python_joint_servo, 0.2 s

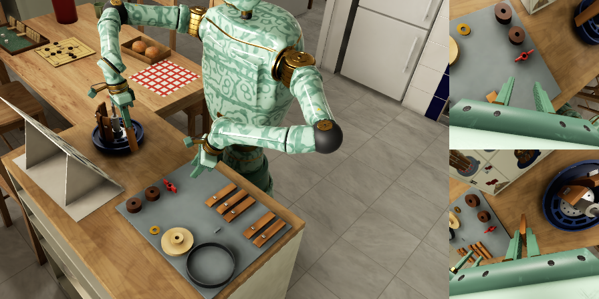R joints 109 36 -109 98 128 -79 92, 489 -129 173, 1 22 -97, -23 -95 -22, 11. L joints 91 57 -101 124 -121 61 10, 427 155 113, 23 -40 -89, -69 -71 14, 40. Torso joints 378. Base. Camera 1035 870 1033, -54 -52 -66, -71 70 4
right.servo_j([1.897, 0.631, -1.901, 1.709, 2.240, -1.372, 1.613])
right.gripper.move(0.011)
left.servo_j([1.580, 0.997, -1.758, 2.156, -2.112, 1.064, 0.183])
left.gripper.move(0.040)
torso.move(0.378)
base.move(0.000, 0.000, 0.000)

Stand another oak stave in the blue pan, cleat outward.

right.servo_j([1.966, 0.624, -1.979, 1.693, 2.269, -1.482, 1.724])
right.gripper.move(0.000)
left.servo_j([1.585, 0.991, -1.780, 2.173, -2.186, 1.173, 0.328])
